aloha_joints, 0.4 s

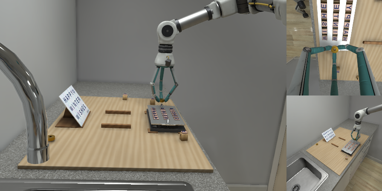R joints 60 117 -87 92 -76 65 -155, 199 -686 80, -1 0 -100, 61 -79 -1, 20, tips 0 -16 198, 16 10 199, -13 8 199. Torso joints 462. Base. Camera 771 201 360, -46 -85 -25, -89 46 5
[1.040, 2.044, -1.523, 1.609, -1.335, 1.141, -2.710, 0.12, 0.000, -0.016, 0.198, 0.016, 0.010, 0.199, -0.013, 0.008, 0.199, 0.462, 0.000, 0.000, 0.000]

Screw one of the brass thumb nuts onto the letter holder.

[1.038, 2.038, -1.539, 1.607, -1.335, 1.123, -2.708, 0.03, 0.000, -0.002, 0.194, -0.006, -0.002, 0.190, 0.008, -0.002, 0.190, 0.462, 0.000, 0.000, 0.000]
